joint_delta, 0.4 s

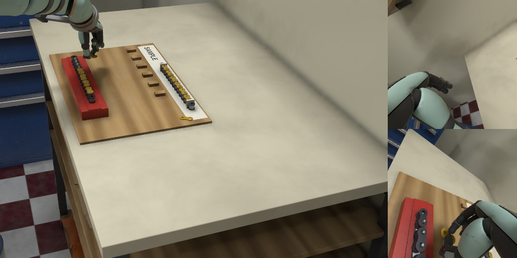R joints 7 94 -17 115 97 -40 8, 427 -384 884, 0 0 -100, 87 49 0, 0, tips 15 28 91, 16 45 92, 6 37 56. L joints 131 36 -82 95 121 -102 119, 465 -56 1175, 0 0 -100, -100 0 0, 81, tips 13 10 103, 18 -89 104, 3 -90 105. Torso joints 228. Camera -212 -1378 1426, 59 60 -54, 73 -69 4

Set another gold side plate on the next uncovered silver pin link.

R452536516560304518796499t500504498i501496498m500500500
